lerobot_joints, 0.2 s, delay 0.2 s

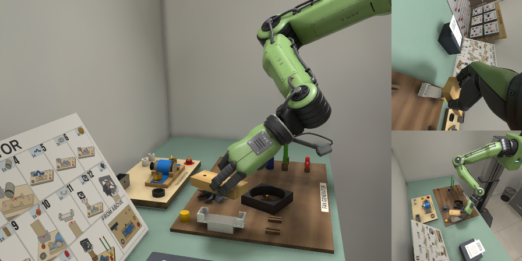R joints -37 67 119 -78 50, 300 -527 121, -27 -61 -74, 93 -36 -5, 41, tips 15 18 124, 23 73 125, 6 73 125, -10 43 56. Torso joints 835. Base. Camera 961 -309 428, -88 -38 -27, -39 92 -3
{"j1.pos": -36.5, "j2.pos": 67.0, "j3.pos": 118.6, "j4.pos": -78.3, "j5.pos": 50.3, "grip.pos": 42, "thumb_x.pos": 15.4, "thumb_y.pos": 17.5, "thumb_z.pos": 124.4, "index_x.pos": 23.3, "index_y.pos": 73.2, "index_z.pos": 125.1, "middle_x.pos": 6.2, "middle_y.pos": 73.4, "middle_z.pos": 125.0, "ring_x.pos": -9.9, "ring_y.pos": 43.1, "ring_z.pos": 55.7, "t1.pos": 835.2, "forward.pos": 0.0, "left.pos": 0.0, "turn_left.pos": 0.0}

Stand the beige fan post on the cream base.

{"j1.pos": -33.7, "j2.pos": 66.9, "j3.pos": 113.1, "j4.pos": -84.7, "j5.pos": 62.8, "grip.pos": 27, "thumb_x.pos": 17.6, "thumb_y.pos": 52.5, "thumb_z.pos": 113.4, "index_x.pos": 21.6, "index_y.pos": 54.3, "index_z.pos": 120.3, "middle_x.pos": 5.5, "middle_y.pos": 55.5, "middle_z.pos": 118.9, "ring_x.pos": -9.9, "ring_y.pos": 43.2, "ring_z.pos": 55.7, "t1.pos": 835.2, "forward.pos": -0.2, "left.pos": 0.0, "turn_left.pos": 0.0}
